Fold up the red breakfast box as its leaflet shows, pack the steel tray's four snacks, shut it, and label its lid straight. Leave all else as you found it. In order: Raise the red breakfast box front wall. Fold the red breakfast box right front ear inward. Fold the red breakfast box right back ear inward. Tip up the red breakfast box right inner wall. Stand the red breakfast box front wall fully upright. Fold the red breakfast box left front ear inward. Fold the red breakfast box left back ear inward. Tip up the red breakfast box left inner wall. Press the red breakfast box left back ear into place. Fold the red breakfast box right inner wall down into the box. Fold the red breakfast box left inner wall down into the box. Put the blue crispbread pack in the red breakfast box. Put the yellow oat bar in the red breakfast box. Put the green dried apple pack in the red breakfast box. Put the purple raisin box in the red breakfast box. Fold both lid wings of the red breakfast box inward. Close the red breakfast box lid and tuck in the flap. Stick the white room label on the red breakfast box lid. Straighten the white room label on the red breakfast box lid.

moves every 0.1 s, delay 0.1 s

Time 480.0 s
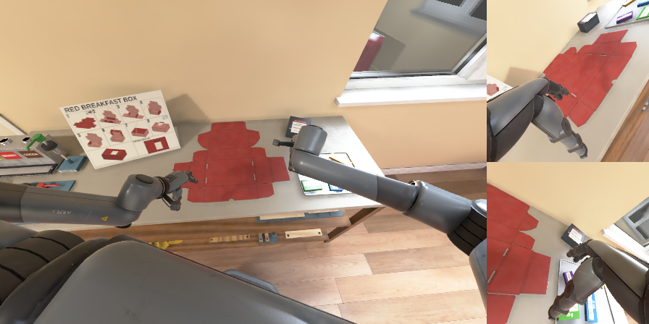C552 R550631357500600500529500596096t517487622i529606624m506607625r482607621e607574267 L447645321500600499470499405096t517513622i529394623m506393625r482393621e381537266 E518552

hold
R503500495499499500500 L507497502499503501500e504495510
R507500487498496500500 L514492507497507503500e519474533
R513500476496493500500 L525488511494511504500e534460550
R521500466494491500500 L536487512492514505500e543460551
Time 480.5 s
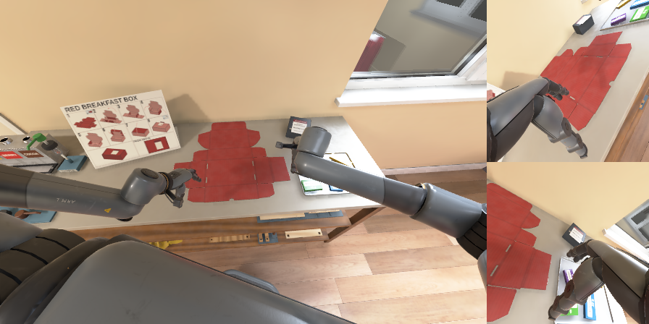C552 R552631355500600499527501596096t517487622i529606623m506607625r482607621e609573266 L450643323498600497466497406096t517513622i529394623m506393625r482393621e385533272 E518552

R524500460493489501500 L541485512492516505500e550463545
R524500456492488501500 L539483513492517505500
R520499460493489501500 L533485511493515505500
R516499468494491500500 L526489509495512504500e543478517
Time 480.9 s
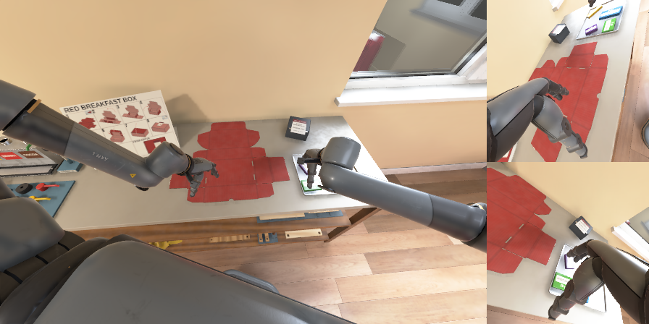C552 R562631336501599488510512599096t517487622i529606623m506607625r482607621e620568252 L467636328488598485444481420096t517513622i529394623m506393625r482393621e405516292 E518552

R514500473495493500500 L521491509496509503500e527488509
R514500473495493500500 L520491509496509503500e514497506
R517500466493491500500 L520491508495509503500e506503506
R521500460492489500500 L518492505495508503500e502506506
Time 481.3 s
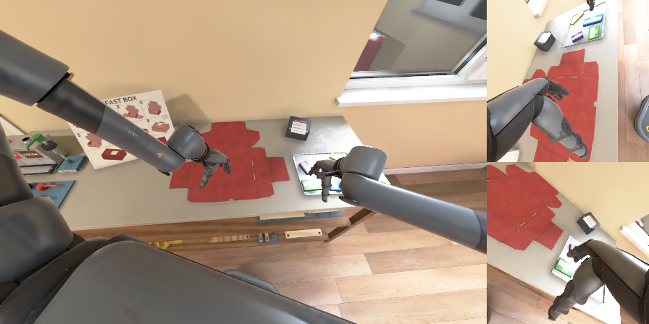C552 R569631323503598481498519598096t517487622i529606623m506607625r482607621e626561241 L476632332480596481434473430096t517513622i529394623m506393625r482393621e419509297 E518552

R523499458493488501500 L510495502497505502500e500506504
R521499461493489501500 Le498502501
R515500471494492500500
R509500482496495500500 L499500500
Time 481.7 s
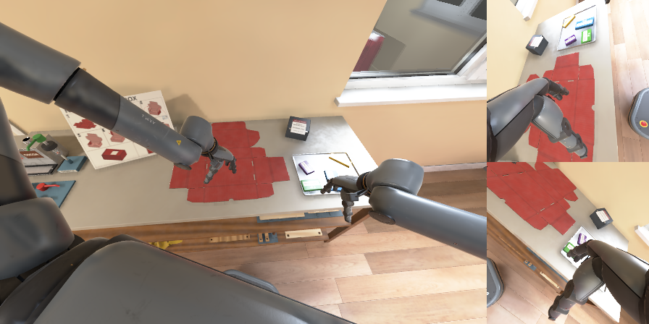C552 R578631306506596472482528594096t517487622i529606623m506607625r482607621e629550227 L480631333477595479430469436096t517513622i529394623m506393625r482393621e420511300 E518552

R504500492
R502500498
hold
hold
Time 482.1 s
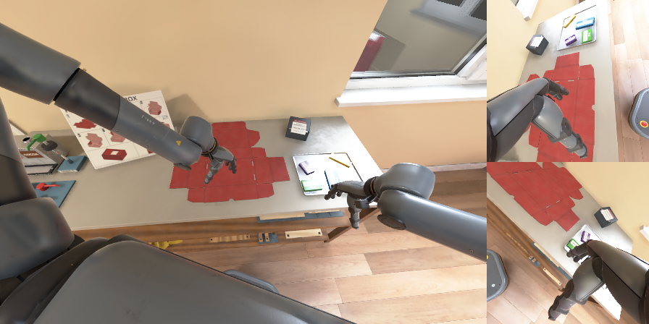C552 R580631302507595470479531593096t517487622i529606623m506607625r482607621e630547222 L480631333477595479430469435096t517513622i529394623m506393625r482393621e420511299 E518552

R500501500 L499501500
R500506500e500505501 L499506500e500506499
R500513500e500513501 L500513500e500513499
R500518500e500519500 L500518500e500518499
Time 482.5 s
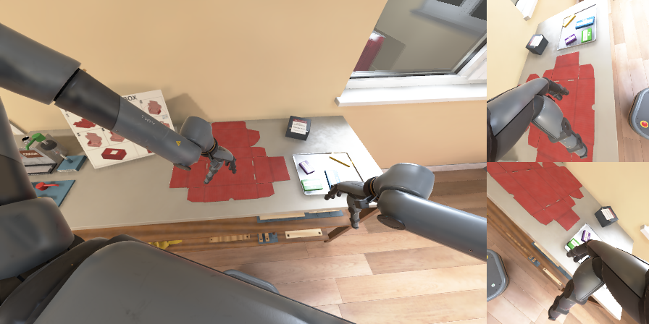C552 R580631302507595470479531593096t517487622i529606623m506607625r482607621e630546223 L480631333477595479430469435096t517513622i529394623m506393625r482393621e420510300 E518552

R500517500e500517500 L501516500e500517499
R500511500e500511500 L500511500e500511500
Le500504500
hold
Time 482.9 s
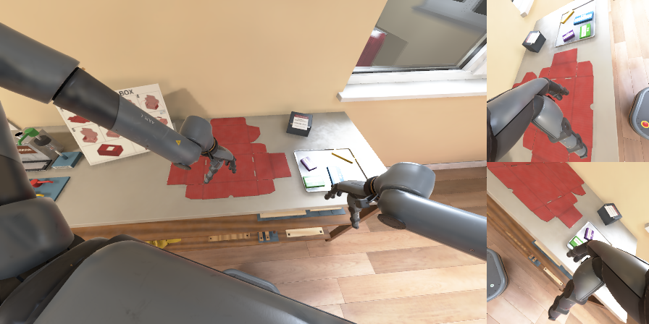C552 R580631302507595470479531593096t517487622i529606623m506607625r482607621e630547223 L480631333477595479430469435096t517513622i529394623m506393625r482393621e420511299 E518552

L500500499
R500500500
hold
B497500499
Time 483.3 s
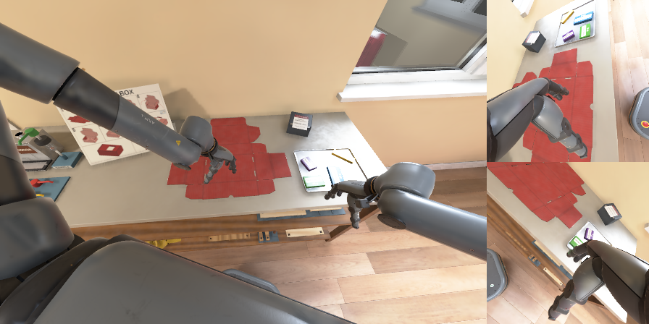C552 R580631302507595470479531593096t517487622i529606623m506607625r482607621e630547223 L480631333477595479430469435096t517513622i529394623m506393625r482393621e420511299 E518552

B486500495
B472500488
B459501482
B448501478
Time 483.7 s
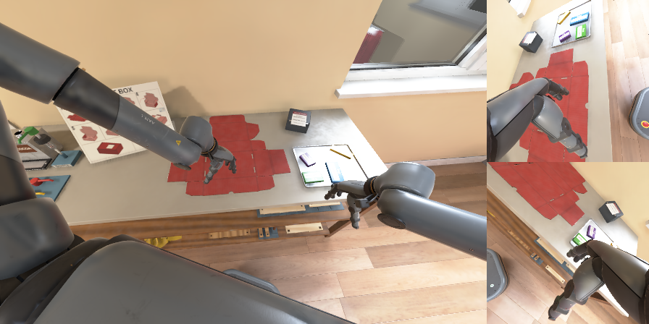C553 R580631301506595469479531593096t517487622i529606623m506607625r482607621e630547224 L480631332477595478430468436096t517513622i529394623m506393625r482393621e420510299 E518552

L500497496 B441501476
B440501476
B443501476
B449501480
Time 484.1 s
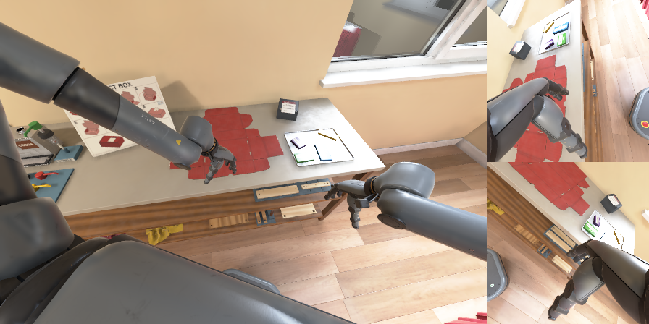C552 R580630303507595470479531593096t517487622i529606623m506607625r482607621e631547228 L480630334477595479430469435096t517513622i529394623m506393625r482393621e420511302 E518552

B459501484
B471501489
B485500495
B499500505
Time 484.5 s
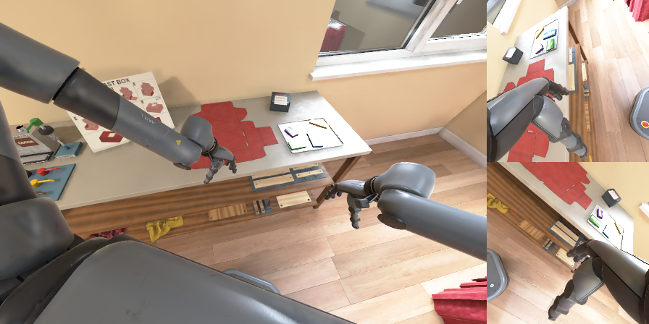C552 R580630303507595470479530593096t517487622i529606623m506607625r482607621e630547224 L480630334477595479430469435096t517513622i529394623m506393625r482393621e420511301 E518552

B510500518
L500503504 B517501533
R499501503 L498502502 B523501546
B529502556
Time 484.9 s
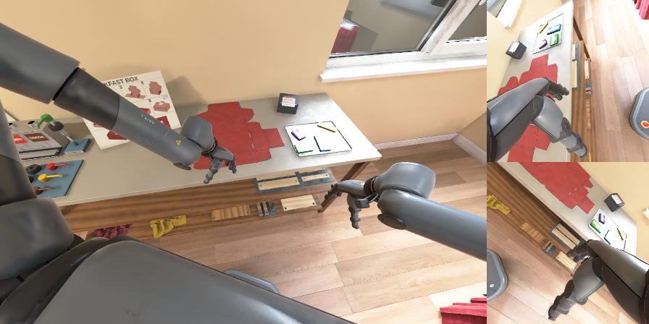C552 R580631302506595470479531593096t517487622i529606623m506607625r482607621e629547219 L480631333477595479430469435096t517513622i529394623m506393625r482393621e420511300 E518552

B533502563
R499500501 B536503570
B538503573
R499500501 L499500501 B539503573
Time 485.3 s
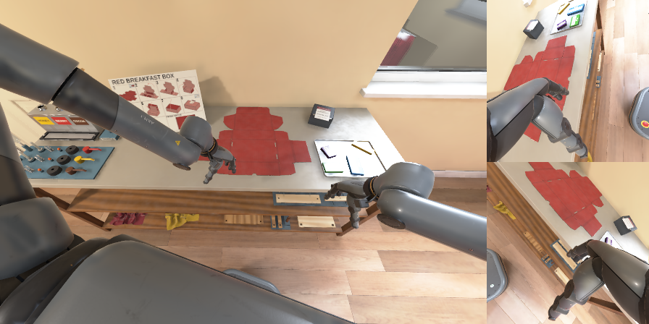C552 R579631302506595470479531593096t517487622i529606623m506607625r482607621e629547217 L479631333477595479430469435096t517513622i529394623m506393625r482393621e421511299 E518552

B537503568
B533502563
B528502553
L500499498 B523501542
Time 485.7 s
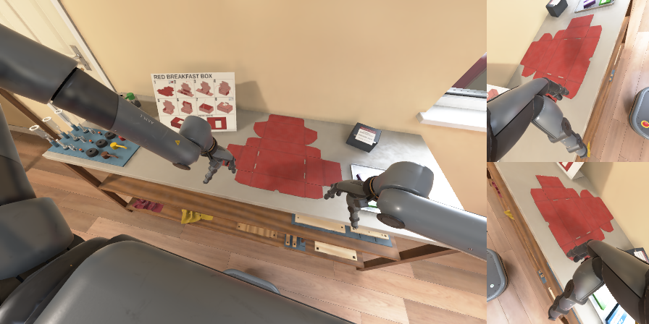C553 R579631302507595470479531593096t517487622i529606623m506607625r482607621e630547222 L479631333477595479430469436096t517513622i529394623m506393625r482393621e419510298 E518552

R501499497 B516501530
L501499498 B508501516
R501499497 L502499498
hold
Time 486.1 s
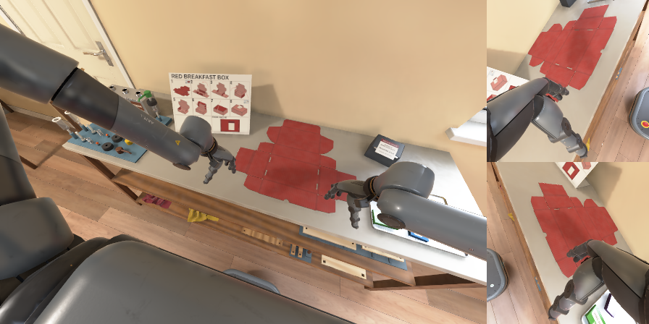C553 R580631302507595470479531593096t517487622i529606623m506607625r482607621e630547222 L480631333477595478430469436096t517513622i529394623m506393625r482393621e420511298 E518552

hold
hold
hold
B500500500 E498500
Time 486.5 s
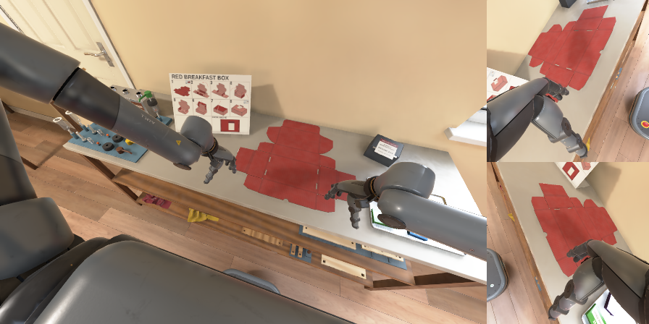C552 R580630302507595470479531593096t517487622i529606623m506607625r482607621e630547223 L480631333477595479430469435096t517513622i529394623m506393625r482393621e420511299 E518552

E482500
E456500
E435500
E433500
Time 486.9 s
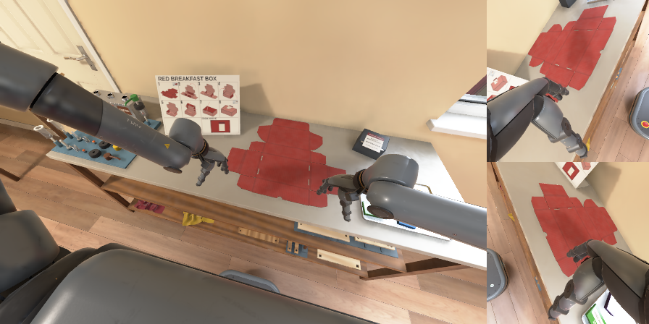C552 R572630310510595471470531590096t517487622i529606623m506607625r482607621e630547236 L469631331479595477437469429096t517513622i529394623m506393625r482393621e413511291 E512552

E452500
hold
hold
hold
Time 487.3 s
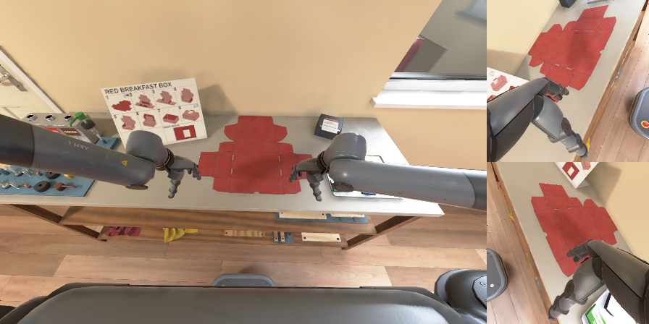C552 R554631322515595473452531582096t517487622i529606623m506607625r482607621e625547261 L450631322485595473453469418096t517513622i529394623m506393625r482393621e402511271 E500552

hold
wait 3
L499499500
L496498502501498500500
L491496505501496500500
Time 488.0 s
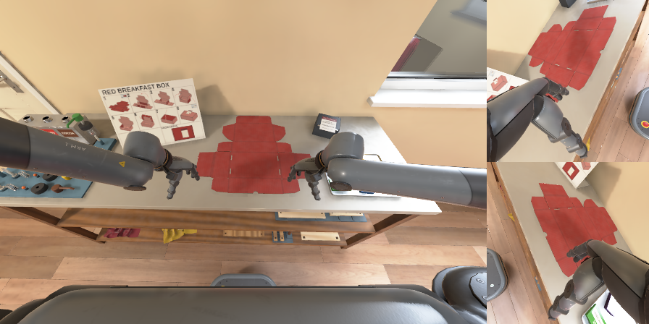C552 R554631322515595473452531582096t517487622i529606623m506607625r482607621e625547262 L449630322485595473453469417096t517513622i529394623m506393625r482393621e402511271 E500552

L486494507501495499500
L482491509502493499500
L477490510503491499500e483504483
L472488511503489498500
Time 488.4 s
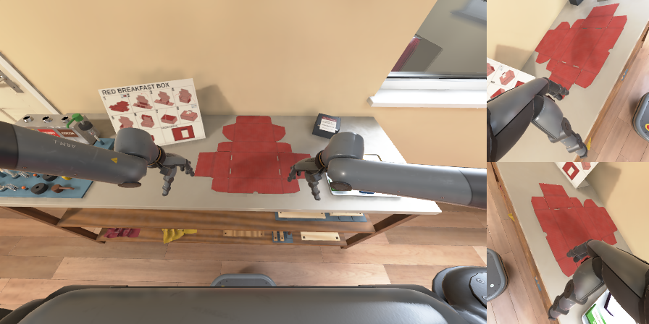C552 R554631322515595473452531582096t517487622i529606623m506607625r482607621e625547262 L444628325488596474459471413096t517513622i529394623m506393625r482393621e399510267 E500552

L467486512503488498500
L462484513504487499500
L457482513504487499500
L453481511503487498500
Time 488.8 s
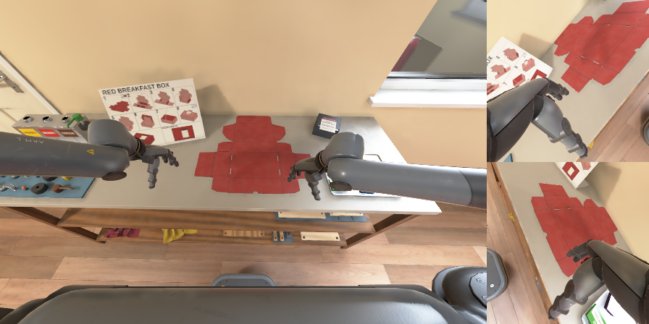C552 R554631322515595473452531582096t517487622i529606623m506607625r482607621e625547262 L430622330494597477475477406096t517513622i529394623m506393625r482393621e391513257 E500552

L453482509502488497500
L457485505500490495500
L465489503499493493500
L475493501498495491500
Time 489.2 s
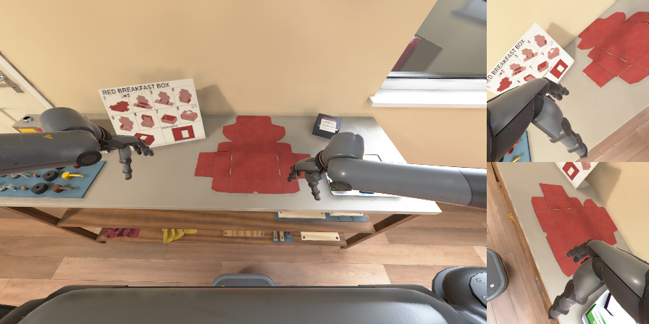C552 R554631322515595473452531582096t517487622i529606623m506607625r482607621e625547262 L413615334502598480490481402096t517513622i529394623m506393625r482393621e381521244 E500552

L486497502498498488500e488531488
L496499506499501486500e488539492
L504500514502503484500e490546499
L507502524505502483500
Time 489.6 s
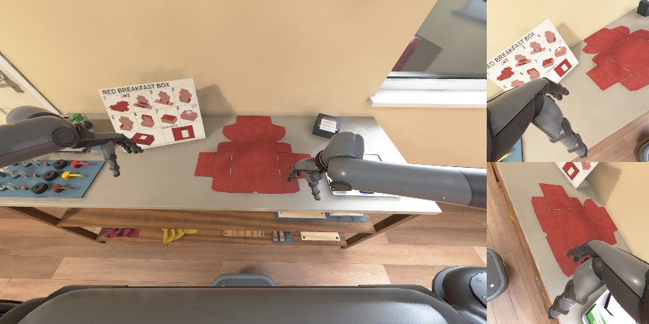C552 R554630322515595473452531582096t517487622i529606623m506607625r482607621e625547262 L404613336522595479491480402096t517513622i529394623m506393625r482393621e375536237 E500552

L509504536508499485500
L510506546509496487500
L509510552510494491500e510552527
L508516556510492494500e517553531
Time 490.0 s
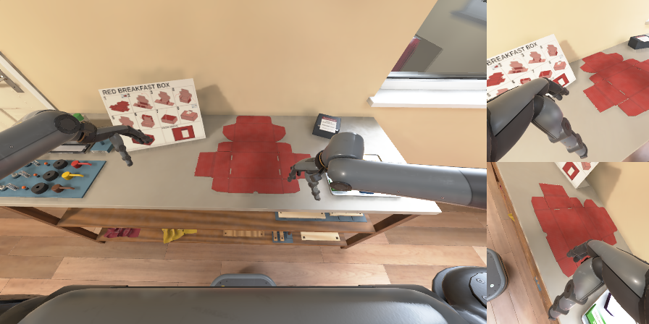C552 R554630322515595473452531582096t517487622i529606623m506607625r482607621e625547262 L409614350543590488488493401096t517513622i529394623m506393625r482393621e375559244 E500552

L508522556510491498500e522547533
L510528555510491501500e527542533
L513532551510491505500e530538532
L516534547510493508500e533534529
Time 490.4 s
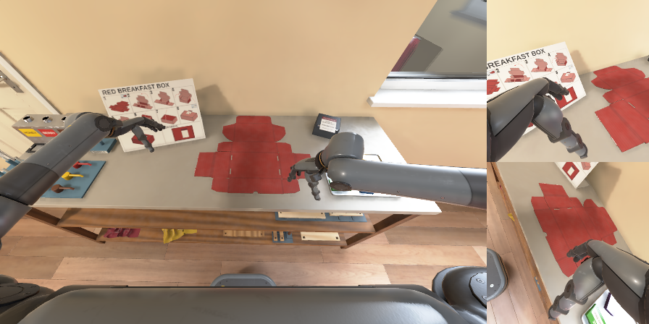C552 R554631322515595473452531582096t517487622i529606623m506607625r482607621e625547262 L414624375548588505498507400096t517513622i529394623m506393625r482393621e384580258 E500552

L520533541510495510500e535530526
L526531535510497511500e536526523
L532527530509499512500e536523520
L536522525509501512500e536519518
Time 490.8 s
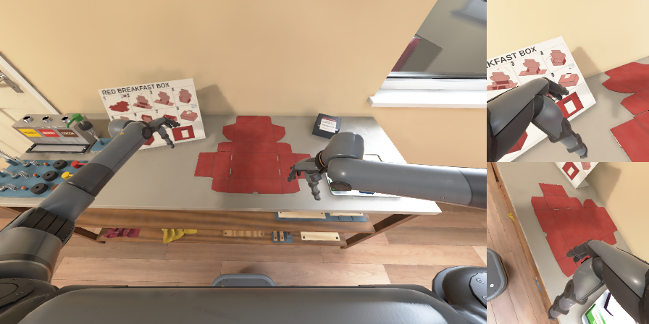C552 R554631322515595473452531582096t517487622i529606623m506607625r482607621e625547262 L423638393536591520503520402096t517513622i529394623m506393625r482393621e399592271 E500552

L540518522509502512500e535515516
L542514518508504511500e533512514
L542511514508505510500e531510512
L541508511507505508500e528507510
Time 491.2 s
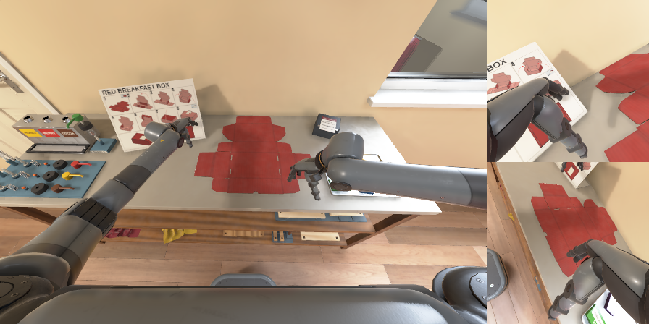C552 R554631322515595473452531582096t517487622i529606623m506607625r482607621e625547262 L441646404522593529494531405096t517513622i529394623m506393625r482393621e414599279 E500552

L539505509506506507500
L536503506505506507500
L532502504505505506500
L524501503504504504500
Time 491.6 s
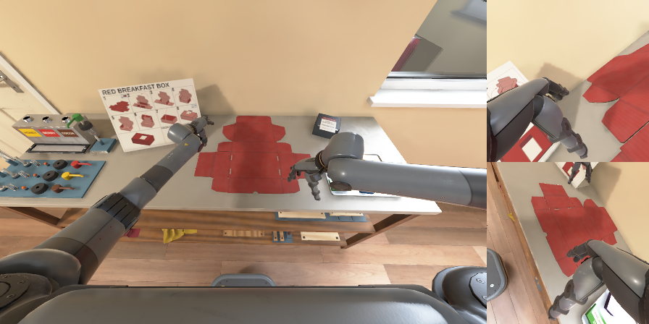C552 R554631322515595473452531582096t517487622i529606623m506607625r482607621e625547262 L458649408514592536481538409096t517513622i529394623m506393625r482393621e425601284 E500552

L518500502503503503500
L510500500
L503500500
hold
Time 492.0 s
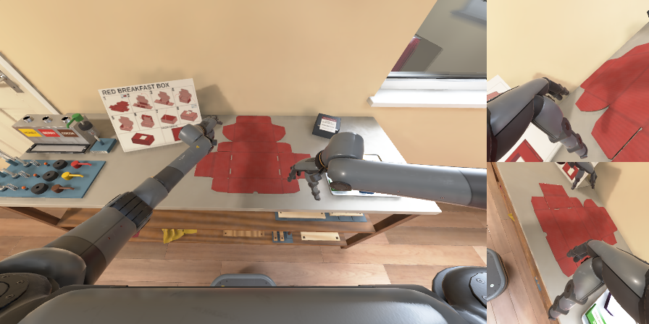C552 R553631322515595473452531582096t517487622i529606623m506607625r482607621e625547262 L466649409511591539475540412096t517513622i529394623m506393625r482393621e431602285 E500552

L500500500
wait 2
R501501507502501501500
R502504517504502502500
R504507530507503503500
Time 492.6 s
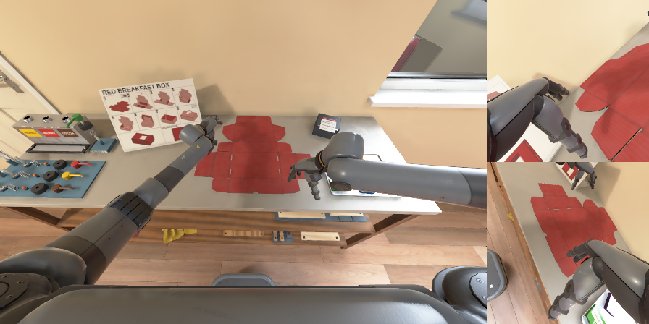C552 R554631324515596474452530583096t517487622i529606623m506607625r482607621e625547262 L466649409511591539476541412096t517513622i529394623m506393625r482393621e431602285 E500552

R506509541510503504500
R507510548511504504500
R507511550512505504500
R507511550513505505500
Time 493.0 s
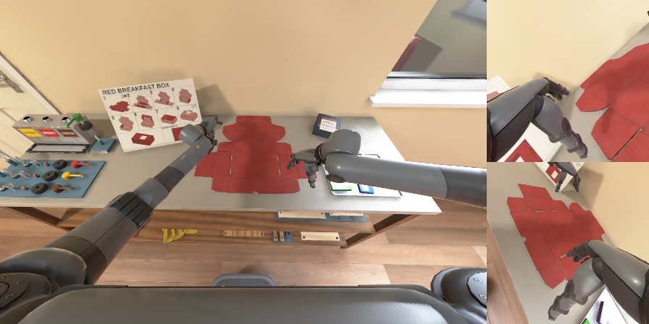C552 R555634337510598484454519587096t517487622i529606623m506607625r482607621e624553266 L466649409511591539476541412096t517513622i529394623m506393625r482393621e431602285 E500552

R508511549513505505500
R508511549513505505500
R507511550513504504500e488524513
R507511551513504504500
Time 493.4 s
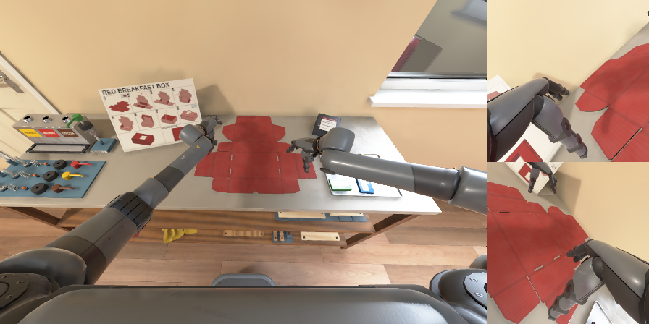C552 R558639362501600503461498592096t517487622i529606623m506607625r482607621e620563271 L466649409511591539476540412096t517513622i529394623m506393625r482393621e431602285 E500552

R506511550512505505500
R506512550512505505500
R507511551513505505500
R507511549513505505500
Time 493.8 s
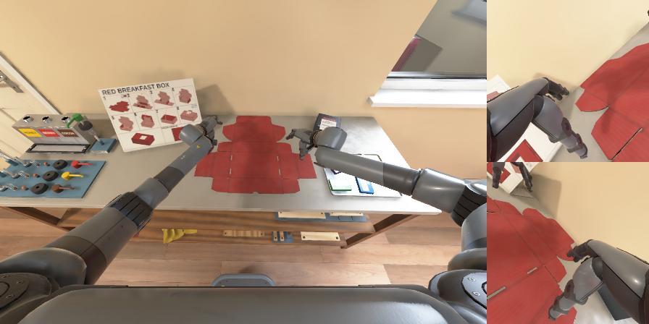C552 R561644385495598520468480593096t517487622i529606623m506607625r482607621e612575277 L466649409511591539476540412096t517513622i529394623m506393625r482393621e431602285 E500552

R507511546512505504500
R505509537510504503500
R503506525507503502500
R502503513504501501500
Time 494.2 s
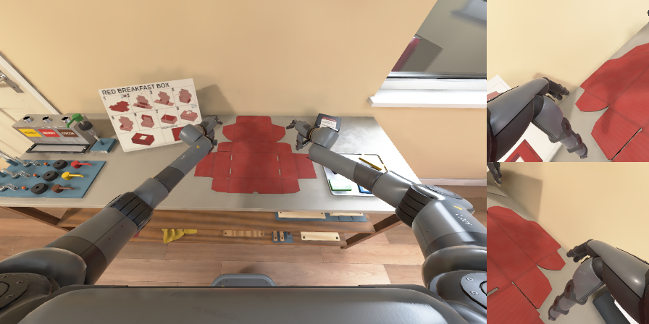C552 R563648404490593536476463590096t517487622i529606623m506607625r482607621e598588283 L466649409511591539476540412096t517513622i529394623m506393625r482393621e431602285 E500552

hold
hold
R500500500501501500500
hold
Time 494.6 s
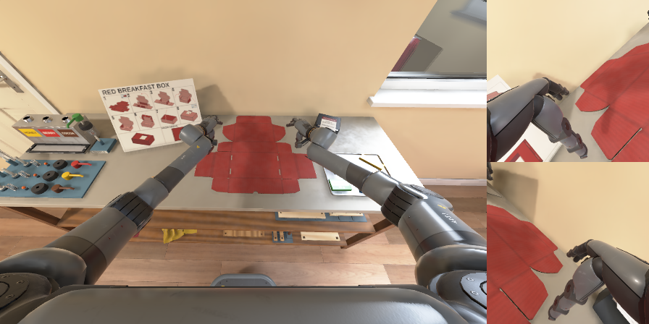C552 R564649408490592539477460589096t517487622i529606623m506607625r482607621e595590285 L466649409511591539476540412096t517513622i529394623m506393625r482393621e431602285 E500552

R500500500500500500500
hold
hold
R499507500 L501507499500501500500
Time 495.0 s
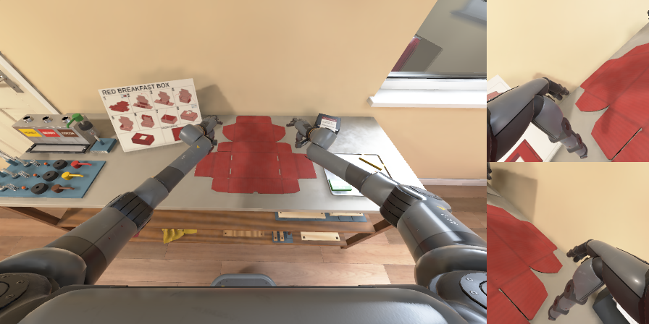C552 R564649408490591539478460589096t517487622i529606623m506607625r482607621e594590284 L466649409511591539476540412096t517513622i529394623m506393625r482393621e431602285 E500552

R500515501 L502515499
R500518501 L502519499
R500516501 L502518500
R500513500 L501515500
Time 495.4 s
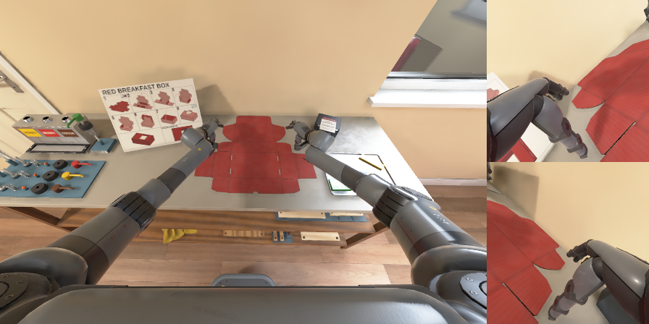C552 R564654408490591539477460589096t517487622i529606623m506607625r482607621e591593285 L467654409511591539475540412096t517513622i529394623m506393625r482393621e433602285 E500552

R501510499 L500510499
R500505499 L500505499
R500504499
hold
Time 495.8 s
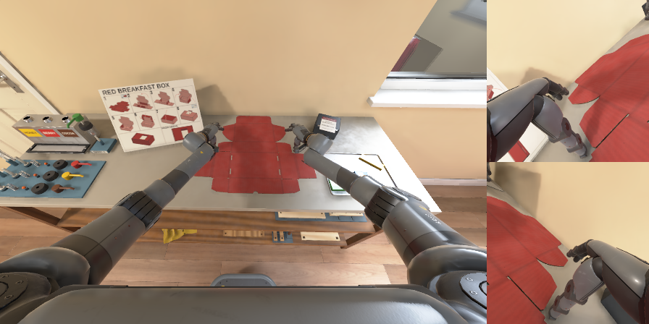C552 R564658408490591539477460589096t516488622i529606623m506607625r482607621e588594286 L467659409511591539475541412096t517512622i529394623m506393625r482393621e436602286 E500552

hold
R497503497 L503501497
R493502492t502498500 L505501493t501502500
R490502487 L501501488
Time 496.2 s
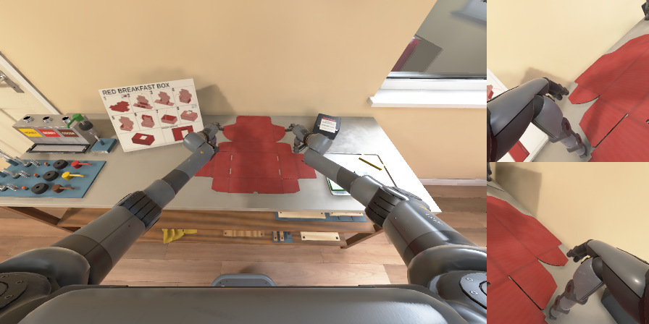C552 R563658408490592539477460589096t515489622i529606623m506607625r482607621e588594286 L468659409511592539475540412096t516512622i529394623m506393625r482393621e436603285 E500552

R488502484t503497499 L494500484
R485502480 L487500479501499500500t501501500
R482501477501499500500t504497499 L483500476
R480501475t504498500 L481501473e474510473
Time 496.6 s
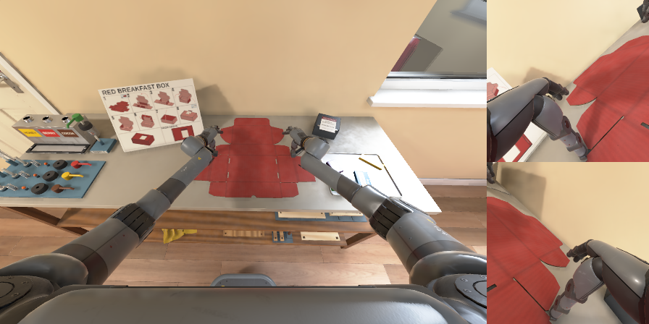C552 R559658401490592539477460589096t515487622i529606623m506607625r482607621e591599279 L465659402511591539475541412096t517514621i529394623m506393625r482393621e431608278 E500552

R480501474500499501500t504499500 L481501471500499500500e474508472
R480501474 L481501472e478507472
R481501476t503500500 L483501474e481506474
R484501479 L486502478500499500500e485504478
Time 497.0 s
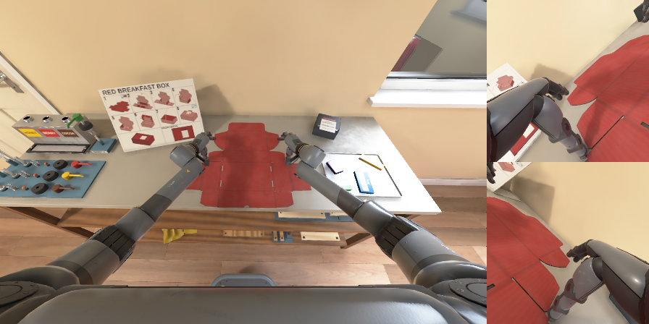C552 R551658391490592539475460588096t517486621i529606623m506607625r482607621e593604270 L457658390510591540476541412096t517513622i529394623m506393625r482393621e421612266 E500552

R487501484501499501500 L489502483t502500500e489503483
R492501491t503501501 L493502491e495502490
R496501497500500500500t503502501
hold
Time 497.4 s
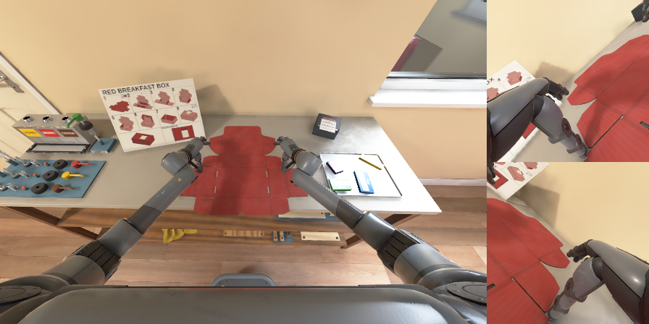C552 R546658384489591539475459588096t517486621i529606623m506607625r482607621e593607264 L452658383510591540477541412096t517512622i529394623m506393625r482393621e415613259 E500552

hold
R499501500t503502500 L501502500t502501500
hold
Rt503500500
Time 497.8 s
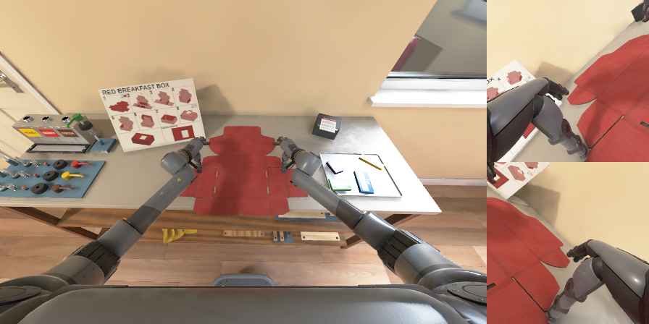C552 R546658384489592539474460588096t517486621i529606623m506607625r482607621e594607264 L452658382510591539477541412096t517513622i529394623m506393625r482393621e415612258 E500552

Rt502498499
R499496500t502496499
R500488501t502496498e508493503
R498482501500499500500t502498499 L500498500
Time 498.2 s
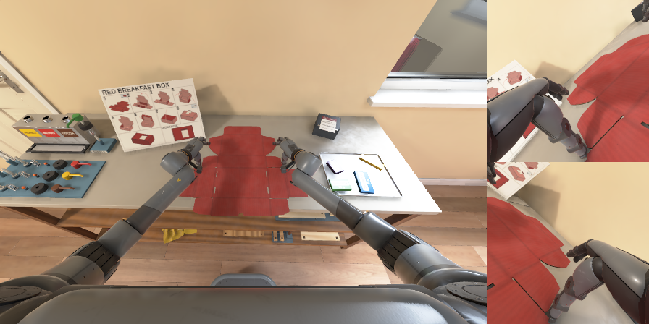C552 R546658384489592539475460588096t517486620i529606623m506607625r482607621e594607264 L452658382510591539477541412096t517513622i529394623m506393625r482393621e415612258 E500552

R493483498498496499500t500501501 L500488501
R485488493497492497500t499504502 L500480499t500498500i500501500m500501500r500501500
R477494488495487496500t498504502 L503481491501501499500t499493502i500503501m500502500
R471500484494484495500 L509487478501503499500t499484504i499509503m500506501r500503500
